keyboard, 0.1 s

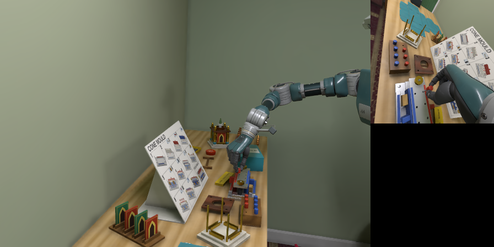R 234 499 1295, 1 100 0, -79 1 -61, 2, tips 15 35 124, 16 59 126, 7 45 64, -10 42 58, -22 41 52. Base. Camera 617, 1 24 97, 100 -3 0

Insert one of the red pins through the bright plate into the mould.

> a1 f2 x2
